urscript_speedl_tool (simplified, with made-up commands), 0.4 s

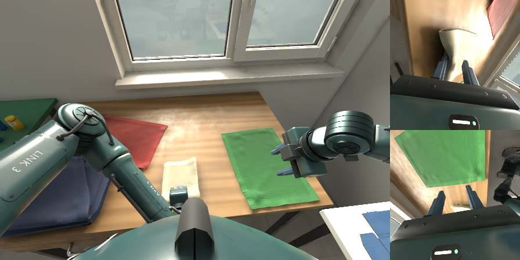R 240 411 271, -13 94 33, 7 34 -94, 50. L -47 544 232, -8 69 72, -8 -72 69, 36. Base. Head 0 46. Camera 1349, 0 72 70, 100 0 0

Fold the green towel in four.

right: speedl(in_tool([0.000, 0.000, 0.000, 0.00, 0.00, 0.00]), a=5)
right: rq_move(140)
left: speedl(in_tool([-0.001, -0.022, -0.030, 0.00, 0.00, 0.00]), a=5)
left: rq_move(173)
set_base([0.000, 0.000, 0.000])
set_head([0.00, 0.00])
